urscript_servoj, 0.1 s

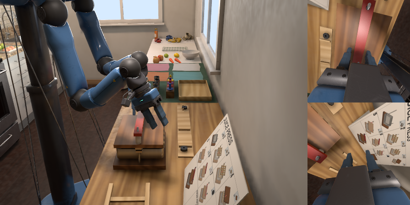R joints 30 9 121 5 -102 -91, 489 -434 245, 44 -16 -88, 78 -42 46, 42. L joints -52 31 82 7 -104 -35, 405 -243 201, 1 -21 -98, -100 -1 0, 44. Torso joints 776. Base. Camera 512 -1317 709, -4 92 -40, 100 3 -3
servoj([0.5307, 0.1564, 2.1097, 0.0883, -1.7858, -1.5806]) # right
rq_move(140) # right
servoj([-0.9052, 0.5399, 1.4375, 0.1270, -1.8068, -0.6189]) # left
rq_move(135) # left
set_torso([0.776])
set_base([0.000, 0.000, 0.0000])

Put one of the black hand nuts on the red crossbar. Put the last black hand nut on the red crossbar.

servoj([0.5269, 0.1568, 2.1082, 0.0861, -1.7844, -1.5779]) # right
servoj([-0.8885, 0.5362, 1.4749, 0.1243, -1.8303, -0.5452]) # left
set_base([0.000, 0.000, -0.0001])
